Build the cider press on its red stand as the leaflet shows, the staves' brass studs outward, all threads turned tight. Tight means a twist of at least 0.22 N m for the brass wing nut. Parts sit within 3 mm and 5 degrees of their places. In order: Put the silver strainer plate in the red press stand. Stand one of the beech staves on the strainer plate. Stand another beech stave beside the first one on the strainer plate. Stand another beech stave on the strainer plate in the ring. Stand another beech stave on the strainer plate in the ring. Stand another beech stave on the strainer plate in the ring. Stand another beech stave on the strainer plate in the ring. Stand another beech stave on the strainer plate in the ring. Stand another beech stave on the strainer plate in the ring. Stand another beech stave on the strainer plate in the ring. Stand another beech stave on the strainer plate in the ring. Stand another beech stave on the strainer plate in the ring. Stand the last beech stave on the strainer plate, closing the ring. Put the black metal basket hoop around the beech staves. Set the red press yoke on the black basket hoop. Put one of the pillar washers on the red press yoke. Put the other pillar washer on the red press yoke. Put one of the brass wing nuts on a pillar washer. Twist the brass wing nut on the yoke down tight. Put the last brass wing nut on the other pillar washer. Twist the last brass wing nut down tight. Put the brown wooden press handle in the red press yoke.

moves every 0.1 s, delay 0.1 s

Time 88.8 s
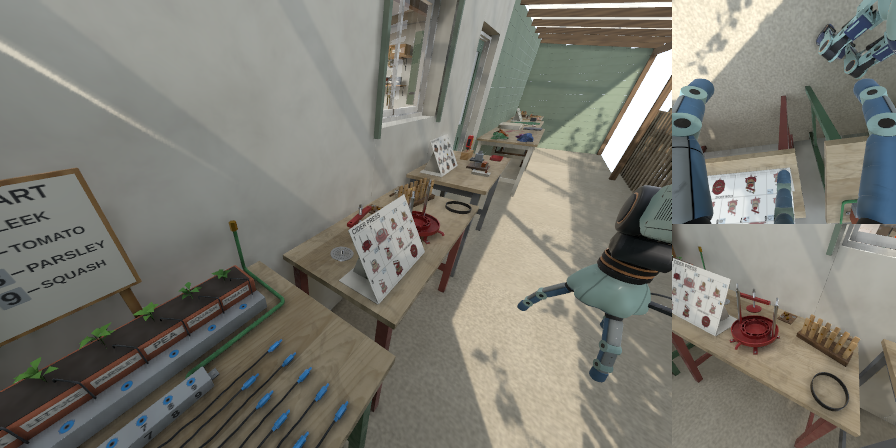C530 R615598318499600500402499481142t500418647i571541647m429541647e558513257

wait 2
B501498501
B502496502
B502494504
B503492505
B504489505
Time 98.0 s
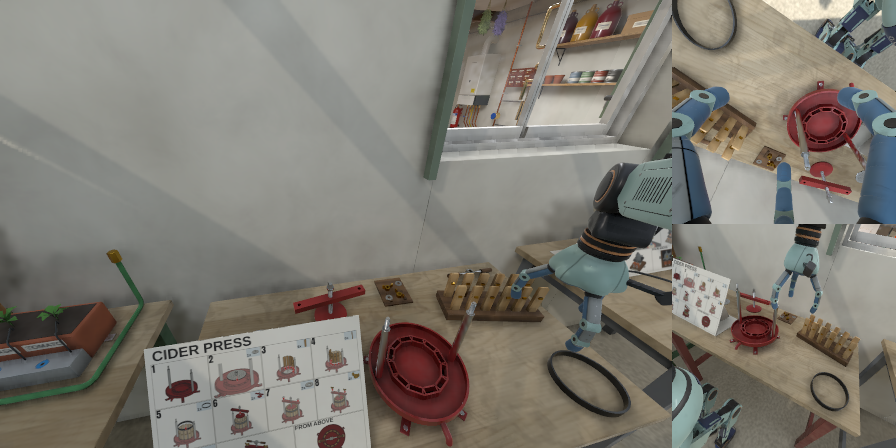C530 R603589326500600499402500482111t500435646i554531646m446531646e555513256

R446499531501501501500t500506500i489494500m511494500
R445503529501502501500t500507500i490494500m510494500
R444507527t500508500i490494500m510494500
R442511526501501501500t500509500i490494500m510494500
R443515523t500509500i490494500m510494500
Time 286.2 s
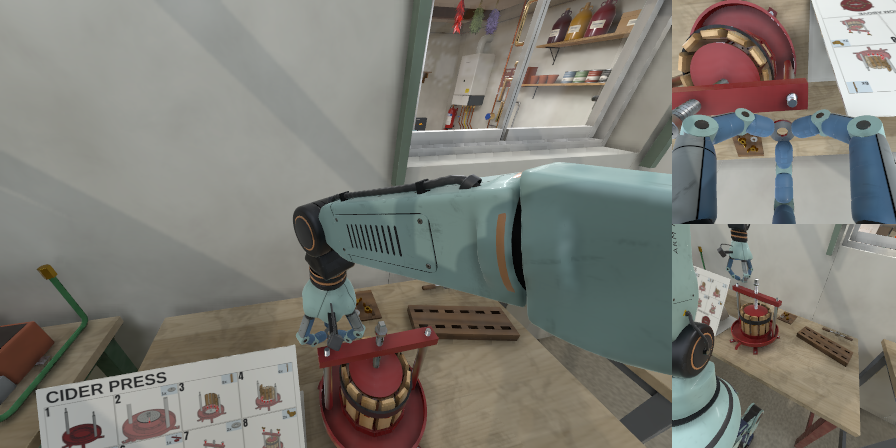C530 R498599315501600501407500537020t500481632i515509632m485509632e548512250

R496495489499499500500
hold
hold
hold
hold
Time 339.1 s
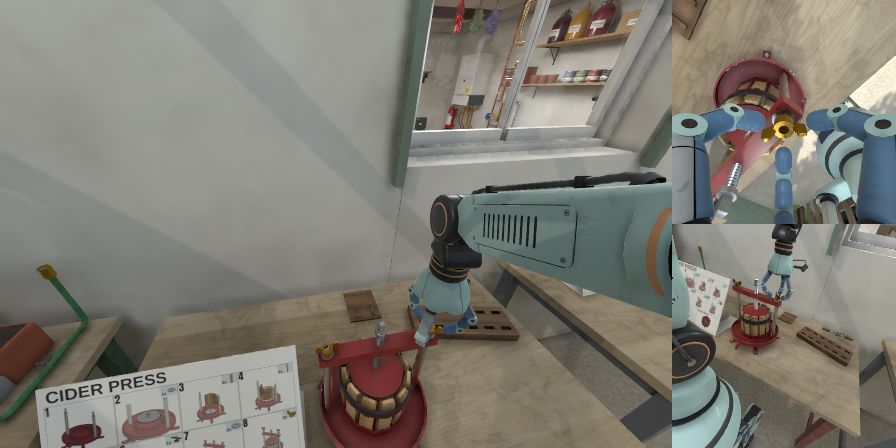C530 R548600322500600499536499407047t500470634i529519635m473515635e550510240

Rt500471512i521509509m476514509
Rt500468509i519509505m476515505
Rt500477503i515507502
Rm491505500
hold
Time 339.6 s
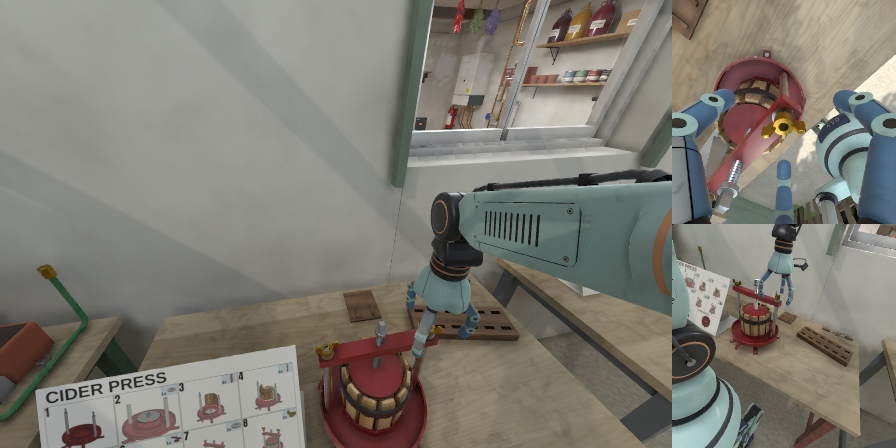C530 R548600322500600499536499407116t500434647i557533647m443533647e550510240

hold
hold
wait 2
R501500500
R505500496
R510501491
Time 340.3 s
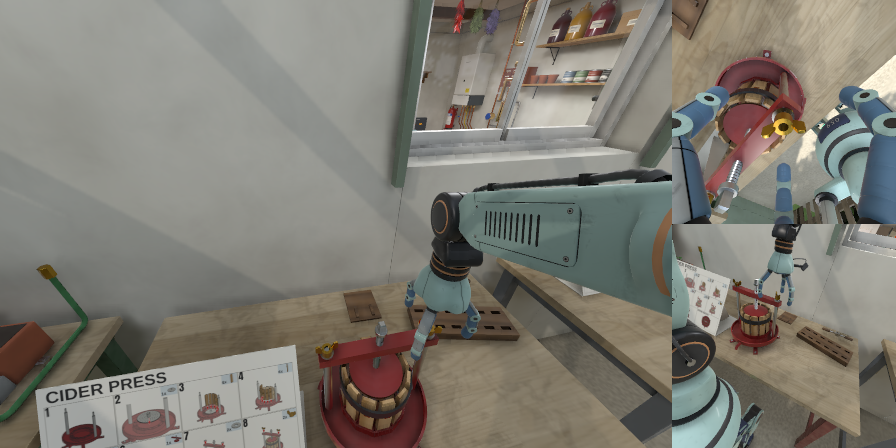C530 R548600322500600499536499407120t500432647i559534647m441534646e550510239

R513501485
R515500481
R513500481
R511500483500500499500
R513500484
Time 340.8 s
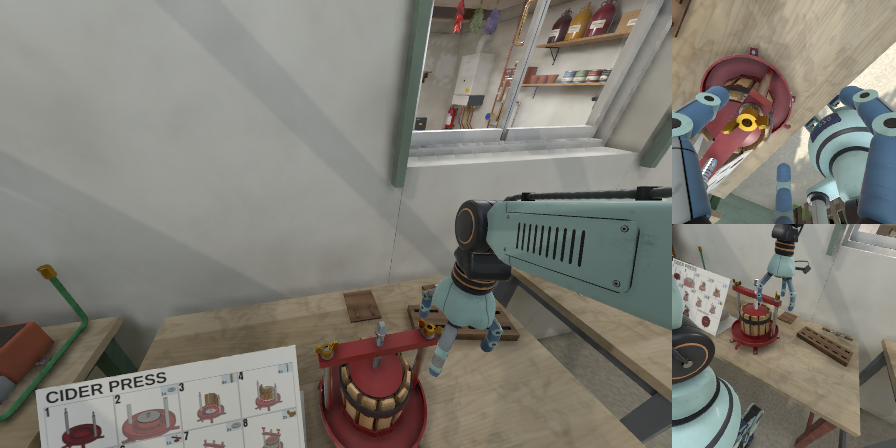C530 R555600313500600500536500407120t500432647i559534647m441534646e549510230

R514500484
R508500482
R500500480
R491500482
R484500486
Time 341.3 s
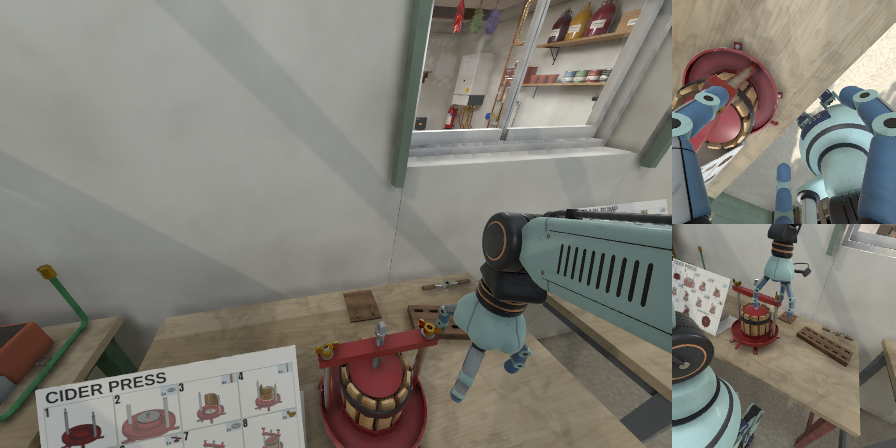C530 R559600303500600500536500407121t500430646i559534647m441534646e547510221

R480500495t500502500
R479500504
R483500514
R490500520
R500501522
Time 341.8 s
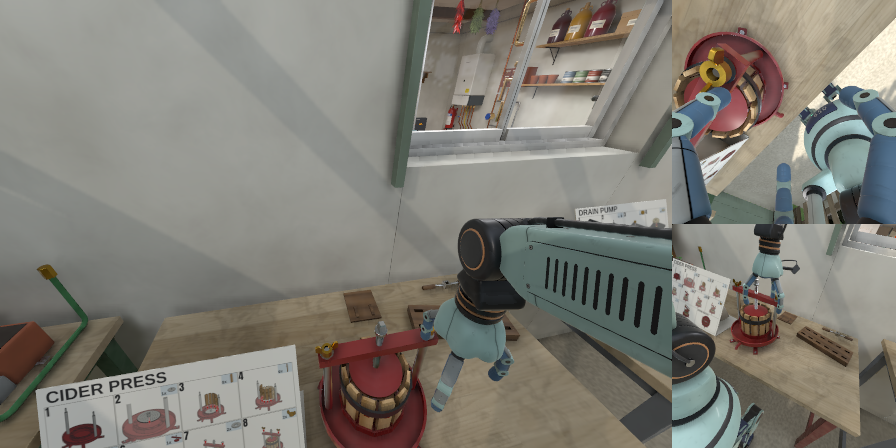C530 R550600305501600499536499407118t500435647i559534647m441534646e551510224

R509501520t500497500
R517500513t500496500
R521500504t500496499
R520501495
R517501487
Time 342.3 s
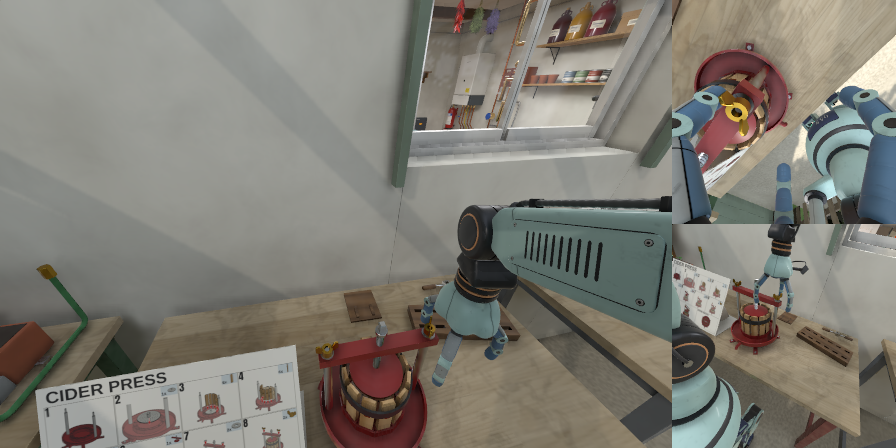C530 R556600311500600499536499407121t500430646i559534647m441534646e548510229

R509500481
R500500478t500503501
R491500481t500505501
R484500486
R478500495t500505501
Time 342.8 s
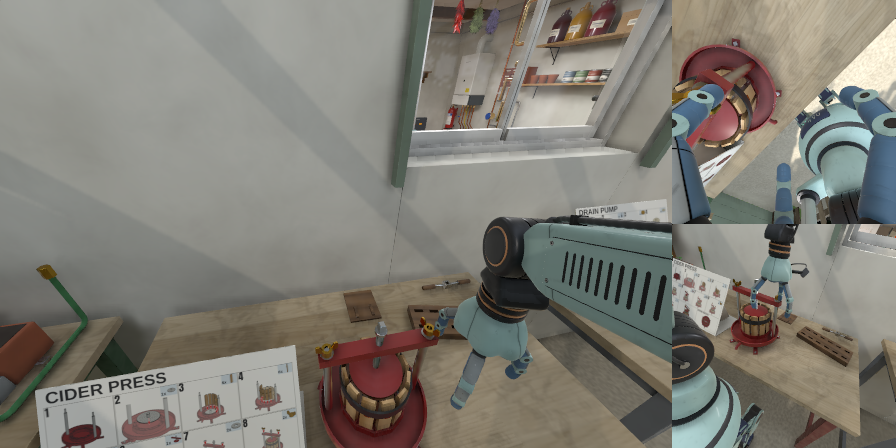C530 R557601302500600500535500406120t500431646i559534647m441534646e548510219

R478500505t500502501
R483500514
R491501519t500498500
R501501521t500496499
R509500519t500495499
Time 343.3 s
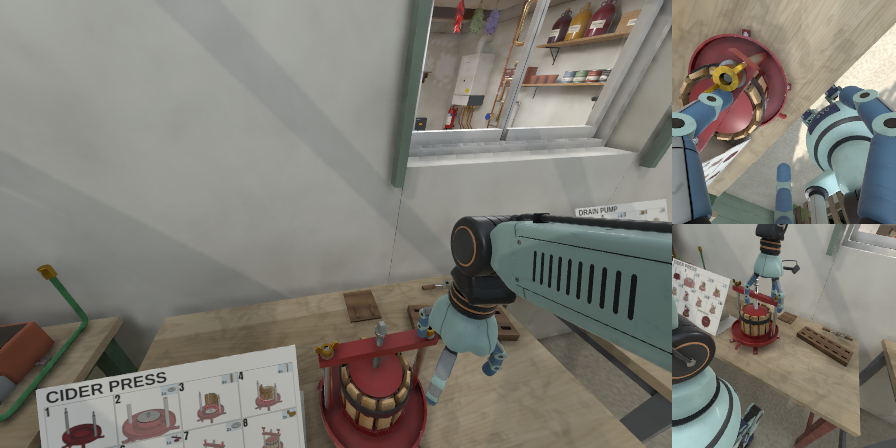C530 R549601307501600499536499407117t500436648i559534647m441534646e551510227

R517500513
R521500505t500496499
R520500495
R516500486
R509501480t500502500
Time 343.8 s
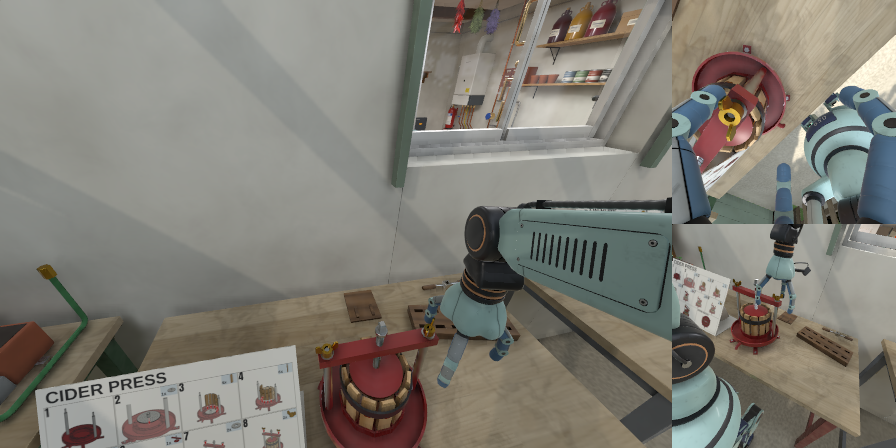C530 R558601310500600500536500407122t500428646i559534647m441534646e548510227

R500501479
R491500483t500505501
R485500487t500505501
R487500493t500504501
R494500498t500502501
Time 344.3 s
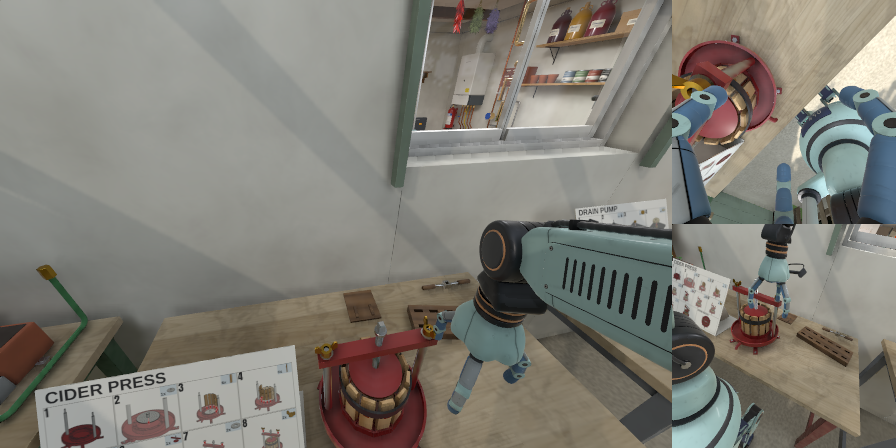C530 R555601301500600500535500407120t500432646i559534647m441534646e548510219

hold
Rt500499500
R498500500
R491500503
R484500506t500498500
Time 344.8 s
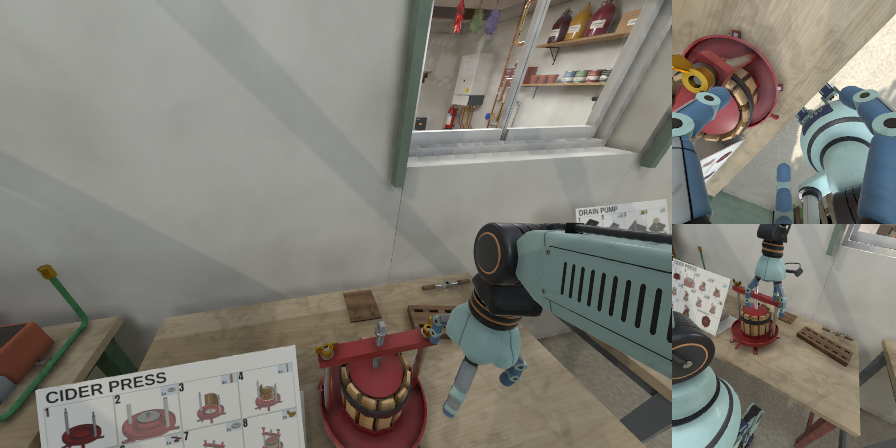C530 R554601301500600500536499407119t500433647i559534647m441534646e549510220

R484500512
R490500518t500497499
R499501520
R508501519t500496499
R515500514t500496499
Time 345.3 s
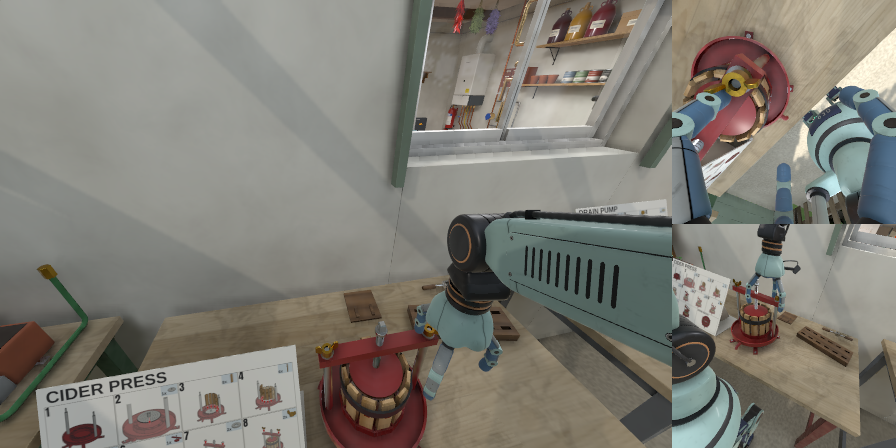C530 R550601309501600499536499407119t500433647i559534647m441534646e550510228

R519500507
R520500498
R518500490
R512500483t500501500
R504501479t500503501
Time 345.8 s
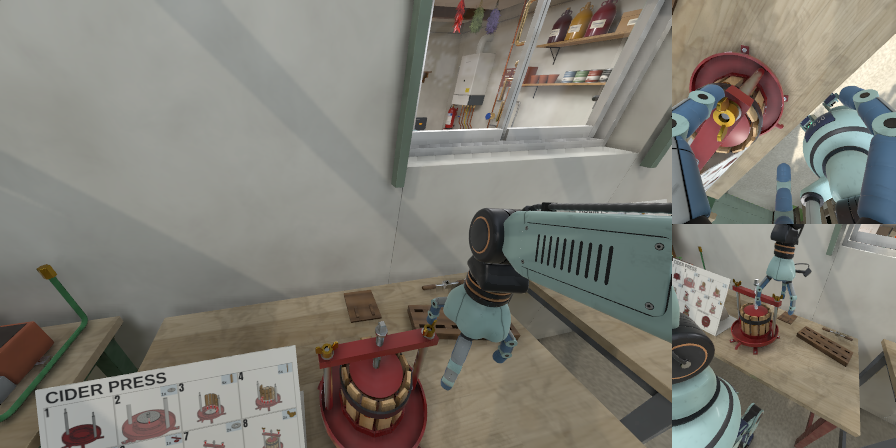C530 R559601309500600500536500407123t500428645i559534647m441534646e547510227

R495500480t500505501
R488500484
R482500490t500506501
R478500499t500502501
R480501508
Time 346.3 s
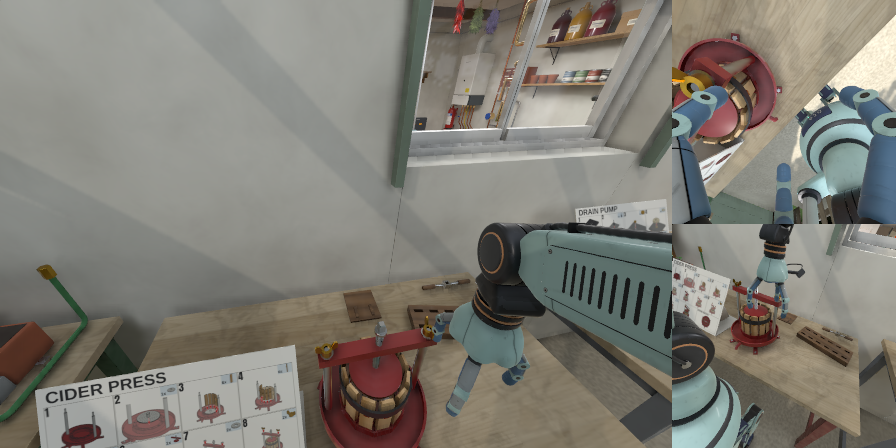C530 R554601301501600500536500407119t500433647i559534647m441534646e549510220

R486501515
R494500519
R501500521t500497499
R510500518t500496499
R516500513t500495499
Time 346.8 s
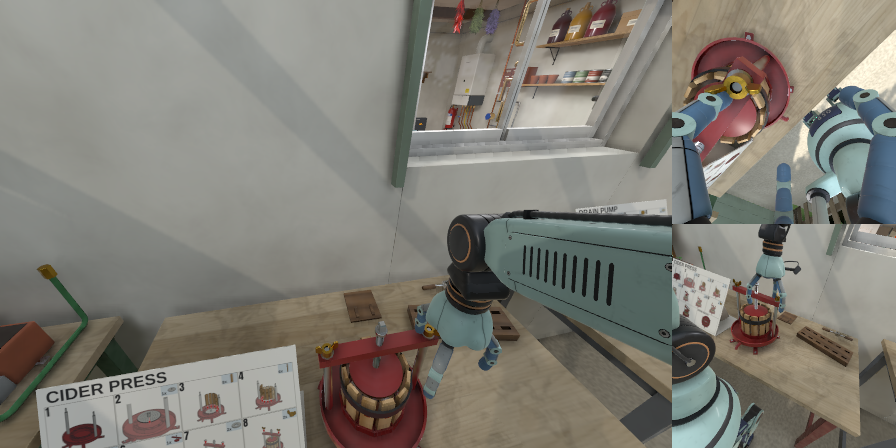C530 R550601310500600499536499407118t500435647i559534647m441534646e550510229

R517500505
R516500500t500495499
R515500498t500496499
R515499498t500499500
R514499498t500503501
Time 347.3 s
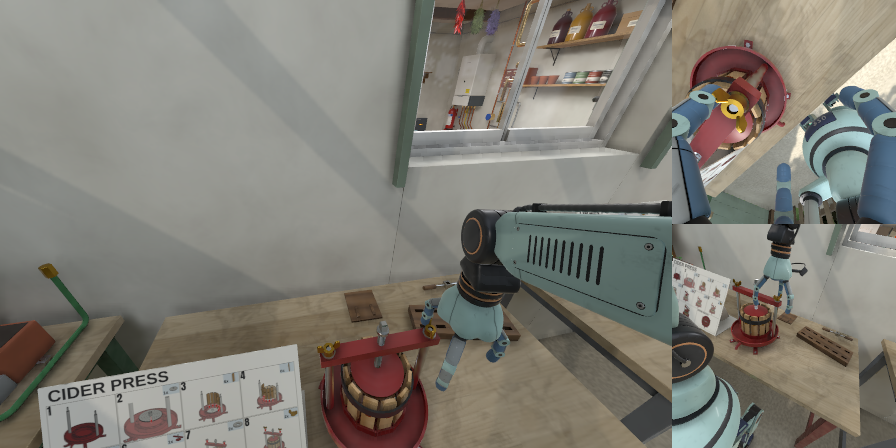C530 R556601310500600499540499408124t500426645i559534647m441534646e550510230

R513499498t500507501
R512499498t500510502
Rt500513502
Rt500515503
R510498499t500517503
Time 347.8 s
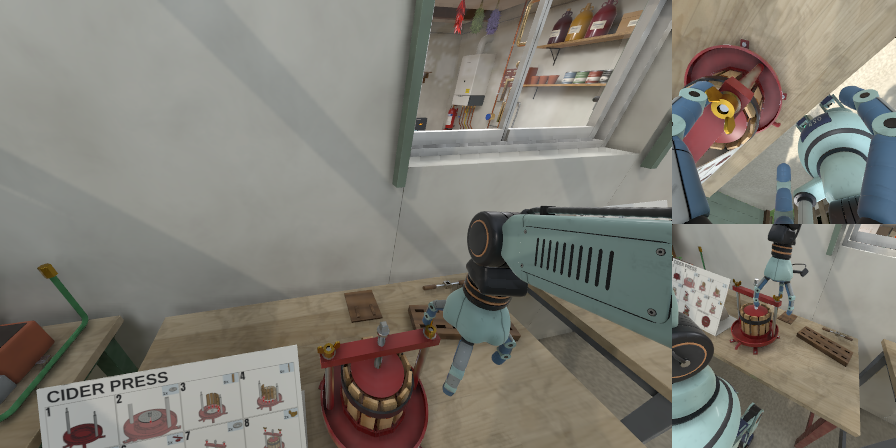C530 R557602309501600499542499409126t500422644i559534647m441534646e549510229

Rt500519503
Rt500521503
Rt500522503
R510499498t500523503
Rt500524503
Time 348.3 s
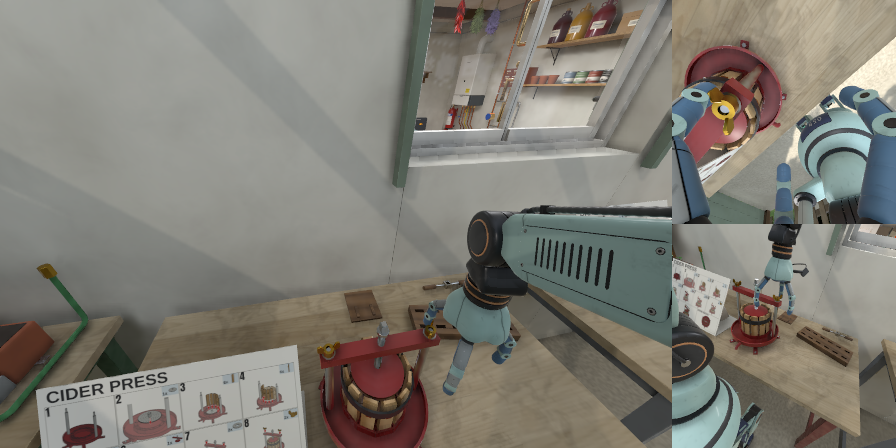C530 R557601309501600499541499409125t500424645i559534647m441534646e549510229

Rt500525503
Rt500526502
Rt500527502
Rt500528502
Rt500529502
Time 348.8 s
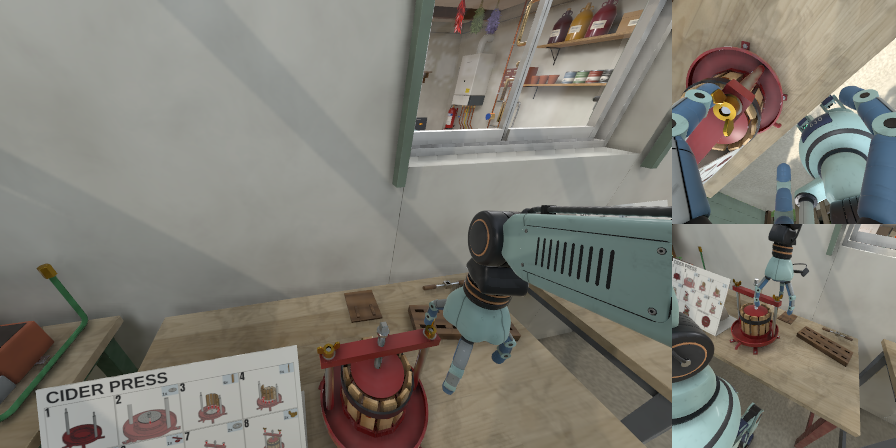C530 R557601309500600499541499409123t500427645i559534647m441534646e549510228

R508499497
R503499500t500530501
R498499502t500529501
R494499502
R493495501
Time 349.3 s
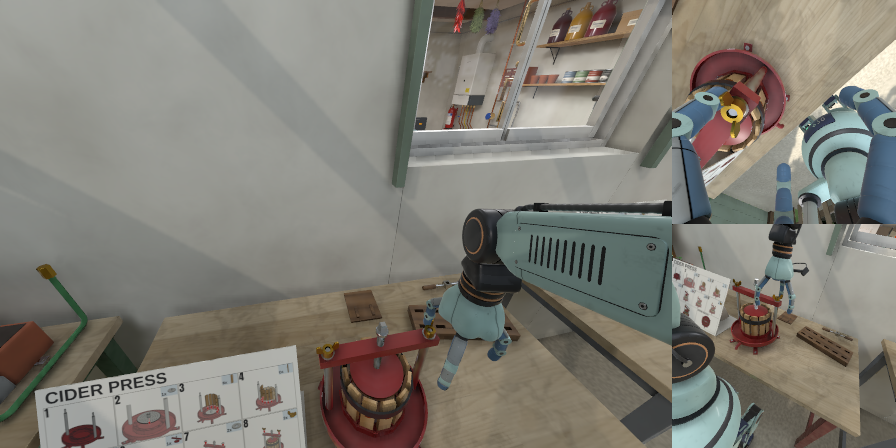C530 R555601311500600500539499408116t500437647i559534647m441534646e550510230

R496488499t500517500
R499482497t500512499
R500479498500499500500t500508499
R503482503500494500500t500503500
R504491514500484500500t500485500
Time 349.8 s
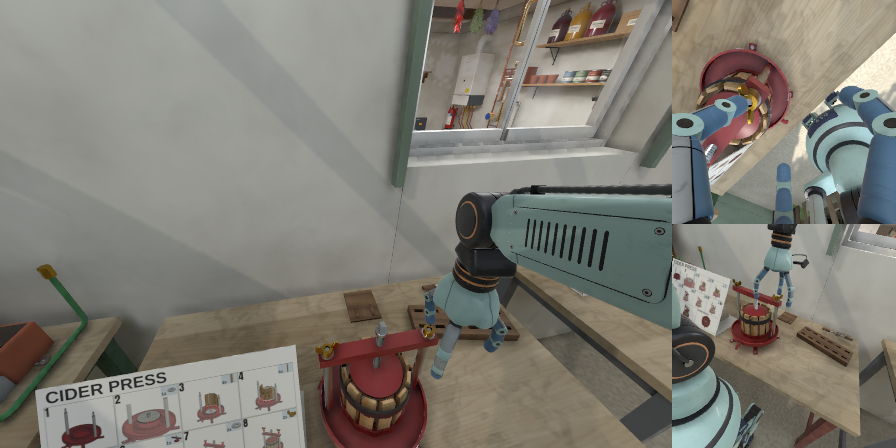C530 R553594313501600499539499408106t500452647i559534647m441534646e549510229

R504499523500473500500t500482500
R505502531500463500500t500485499
R507504536501456500500t500509499i492496500m509495500
R507506538501452499500t500514499i490494500m511494500
R507508538501451499500i490494500m511494500
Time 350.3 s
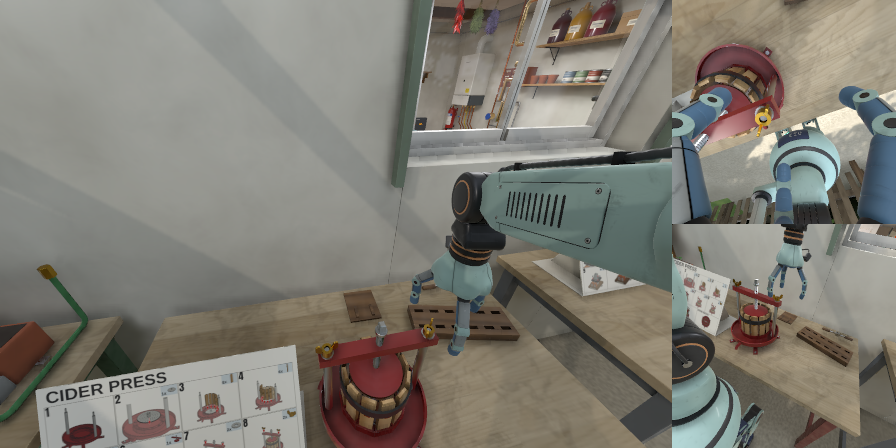C530 R556594327500600500585500448107t500442647i555532647m446531647e550511245

R507511538501450499500t500503500i490494500m511494500
R506514536501451499500i490494500m511494500
R504518535501450499500t500502500i490494498m511494496
R503522534501450499500t500505500i490494494m510494492
R502526533501450498500t500509498i489494490m512493487
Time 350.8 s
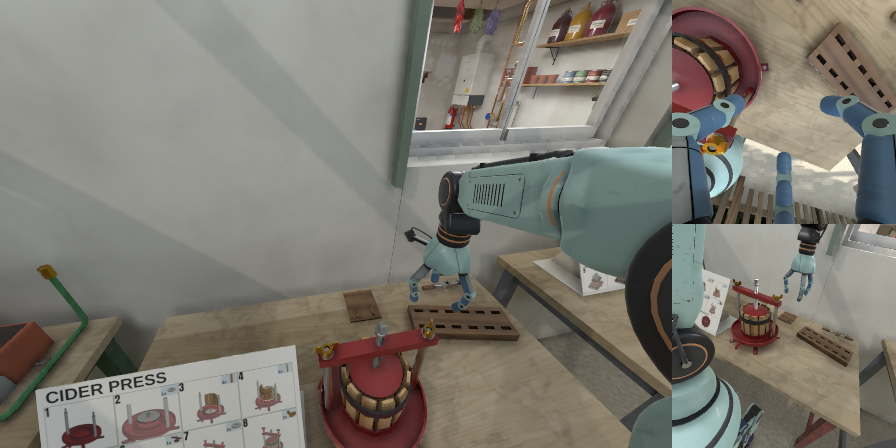C530 R559601347500600501593499537076t500449647i539522646m463521644e551516265

R501530532501450498500t500512493i489494488m510494490
R498533531501450499500t500512490i492496492m503498494
R497533531501451499500t500512489i497498496m502499498
R496531532501451498500t500508494i501501500m502499499
R496529534501450498500t500502502i498499499m506497498
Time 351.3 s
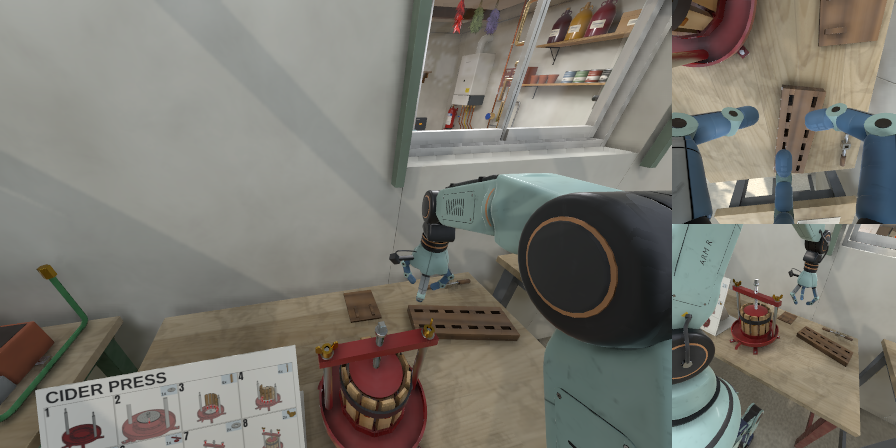C530 R559618365500600502526498597046t500468635i526515633m474515632e552526284

R497526535501450498500t500496503i499499499m501500500
R498524534501451498500t500501497
R500523532501451498500t500502496i496498499m501499500
R501523531501451498500t500501497i499500500m499500500
R503524530501450498500t500502499m499500501
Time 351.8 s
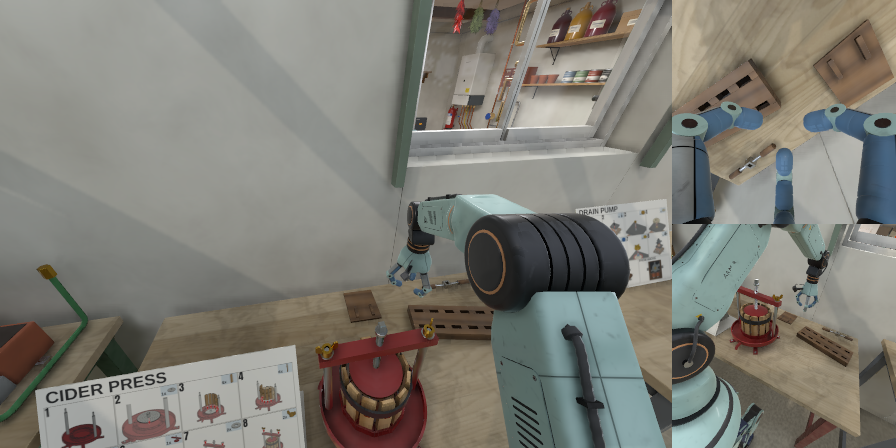C530 R558631383500600503438497578041t500470634i524514632m476514632e553541301

R505525530501450498500
R506525528501451497500
R507526527502451497500
R508526527502450497500
R508526526501453497500
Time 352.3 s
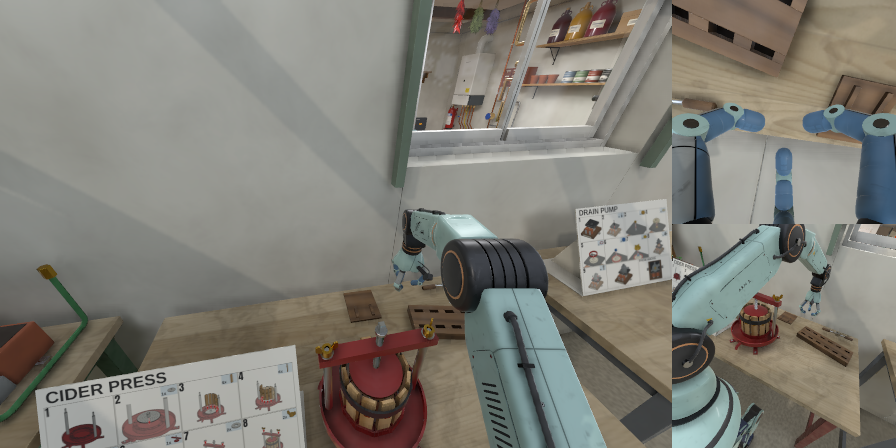C530 R561645399500600505400500497041t500471633i524514632m475514633e555560314

R508524523501457497500
R507520518501464498500
R505515513501474498500
R503510508501485499500
R501505504501493500500
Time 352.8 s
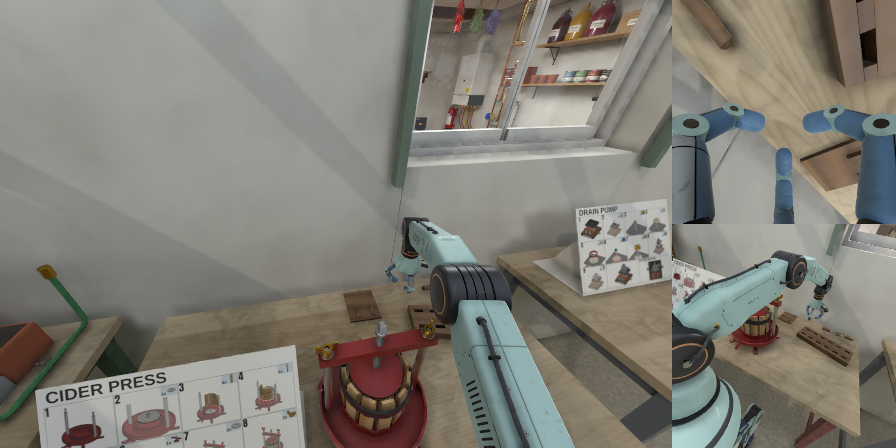C530 R564656408500600505423503436041t500471633i524514632m475514633e557576321

hold
hold
hold
B500498500
B500493500
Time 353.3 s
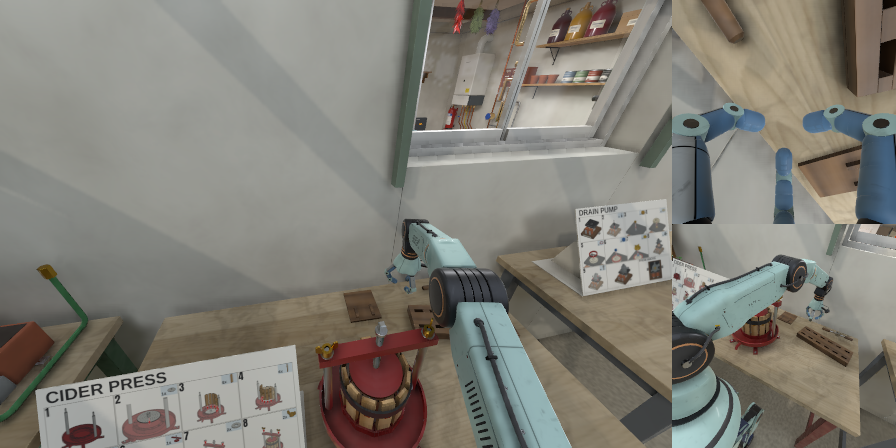C530 R564656409500600506425504434041t500471633i524514632m475514633e558576321

B500488500
B500482500
B500477500
B500473500
B500469500
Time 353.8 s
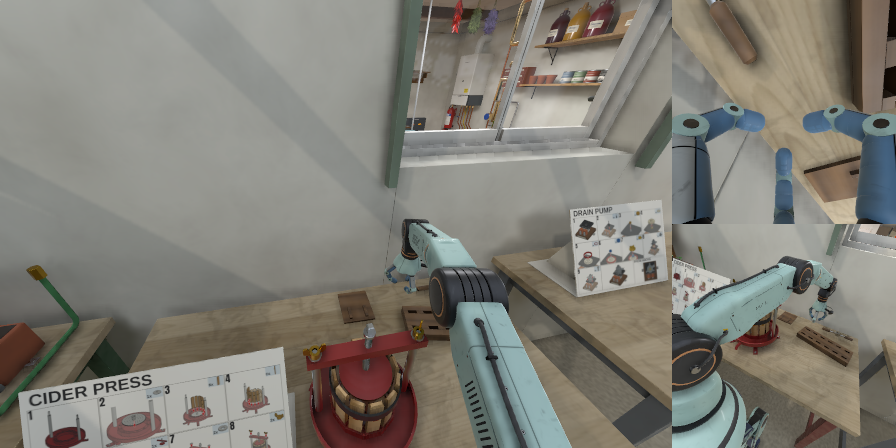C530 R565656409500600506425504434041t500471633i524514632m475514633e559576321

B501467500
B501465500
B500464499
B500464499
B500465500
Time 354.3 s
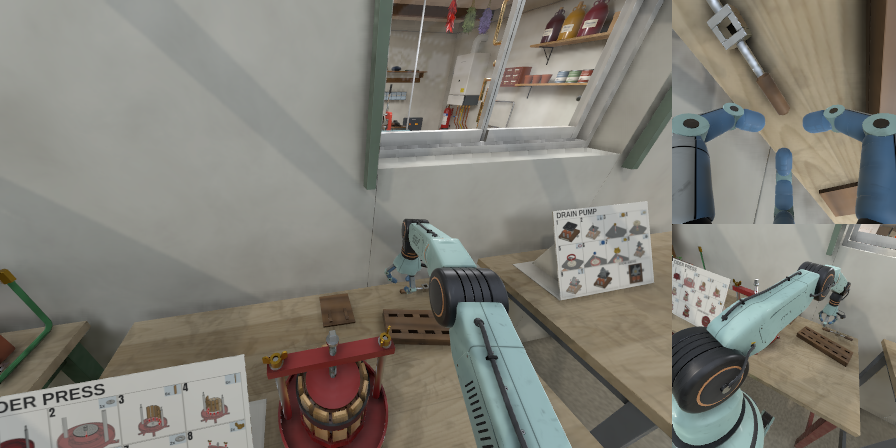C530 R564657409500600506425504434041t500471633i524514632m475514633e559576321

B500467500
B500469500
B500473500
B500476500
B500481500
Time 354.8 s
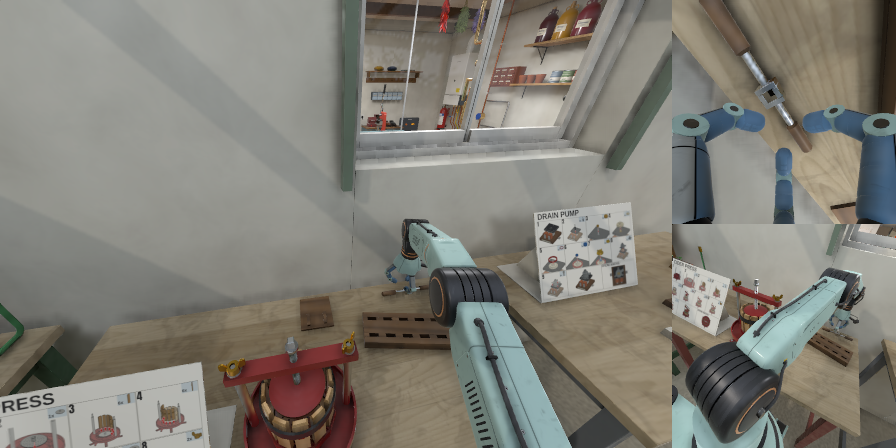C530 R564656409500600506425504434041t500471633i524514632m475514633e559576321

B500486500
B500491500
hold
hold
hold
